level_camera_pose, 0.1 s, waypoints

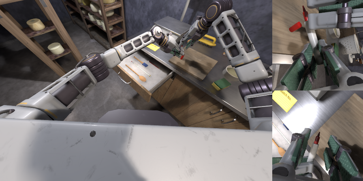R 346 386 614, -12 92 37, 93 23 -27, 40. L 308 418 554, 87 50 -4, 48 -85 -20, 15. Camera 695, 0 86 51, 100 0 0
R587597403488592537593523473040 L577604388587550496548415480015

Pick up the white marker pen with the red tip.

R589593403488593535595521477070 L577604389587549496548414480000
